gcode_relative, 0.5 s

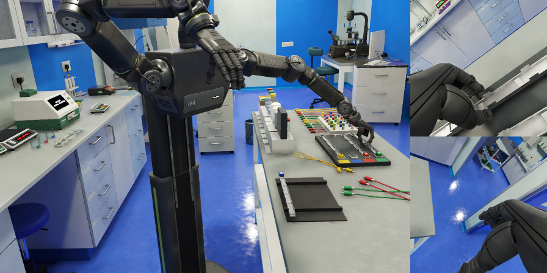R 507 -273 483, 0 0 -100, 100 0 0, 81, tips 13 -10 103, 18 89 104, 3 90 105, -11 90 102, -24 88 86. L 408 715 34, 7 -6 -100, -67 -74 0, 14, tips 13 -25 104, 20 -51 105, 6 -51 105, -8 -36 47, -18 -35 43. Base. Camera 1050 -807 614, -72 62 -32, 67 74 -6

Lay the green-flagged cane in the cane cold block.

T1 G91 G1 X-0.1 Y-0.5 Z0.0
T2 G91 G1 X-0.6 Y1.0 Z-1.3 A-0.5 B-0.6 C-0.3 S16.9
T2 M100 (thumb) -1.1 12.4 3.1
T2 M100 (index) 0.6 -7.3 1.3
T2 M100 (middle) 0.4 -5.9 1.8
